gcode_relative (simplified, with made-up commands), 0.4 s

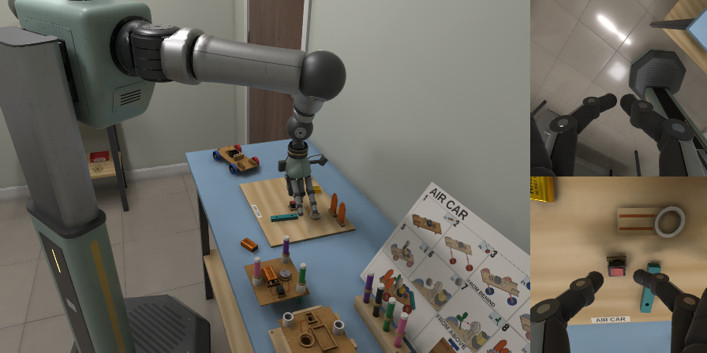R 396 -403 59, 0 0 -100, -56 -83 0, 31, tips 0 -25 145, 23 100 131, 0 23 146, -23 101 131. L 375 412 397, 0 0 -100, 0 -100 0, 3, tips 0 11 145, 23 -101 131, 0 -9 146, -23 -101 131. Base. Camera -479 -930 743, 69 51 -52, 60 -80 2

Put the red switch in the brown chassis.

T1 G91 G1 X-0.4 Y1.0 Z-20.0 A0.0 B0.5 C-0.6 S31.7
T2 G91 G1 X0.0 Y0.0 Z0.0 A0.0 B0.0 C0.0 S3.4
